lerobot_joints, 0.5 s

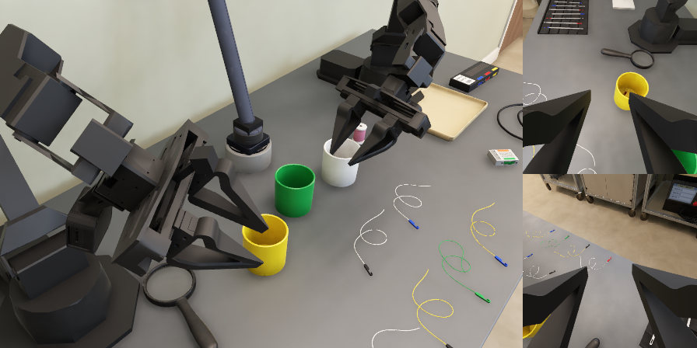R joints -4 -35 119 36 58 134, 365 -389 1109, 62 46 -63, 57 -82 -4, 40. L joints 59 24 73 41 47 124, 285 -94 1009, -10 -77 -63, -99 11 2, 34. Camera 562 -603 1422, -51 59 -63, 75 66 1
{"right_j1.pos": -3.7, "right_j2.pos": -34.5, "right_j3.pos": 119.0, "right_j4.pos": 35.8, "right_j5.pos": 58.0, "right_j6.pos": 133.8, "right_grip.pos": 60, "left_j1.pos": 58.9, "left_j2.pos": 24.4, "left_j3.pos": 72.9, "left_j4.pos": 41.2, "left_j5.pos": 47.1, "left_j6.pos": 123.7, "left_grip.pos": 51}

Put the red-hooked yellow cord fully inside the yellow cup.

{"right_j1.pos": -3.7, "right_j2.pos": -34.5, "right_j3.pos": 119.0, "right_j4.pos": 35.8, "right_j5.pos": 58.0, "right_j6.pos": 133.8, "right_grip.pos": 60, "left_j1.pos": 58.6, "left_j2.pos": 23.9, "left_j3.pos": 73.8, "left_j4.pos": 42.0, "left_j5.pos": 46.7, "left_j6.pos": 123.3, "left_grip.pos": 56}
